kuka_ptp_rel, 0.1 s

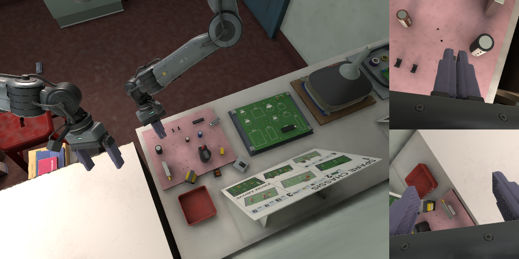R joints -12 65 -35 136 -8 -65 -62, 359 -273 271, 59 -5 -80, -56 -75 -36, 94. L joints 41 -1 -124 81 -19 -81 -37, 271 -62 62, 62 1 -78, 1 -100 0, 5. Torso joints 609. Base. Camera 697 -187 970, -37 24 -90, 55 84 0

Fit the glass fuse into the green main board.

R: PTP_REL {A1 -0.02, A2 0.04, A3 0.07, A4 0.01, A5 -0.10, A6 0.02, A7 0.09}
L: PTP_REL {A1 0.21, A2 3.16, A3 1.79, A4 3.62, A5 -0.37, A6 -2.11, A7 0.37}
L: GRIP(0.3)
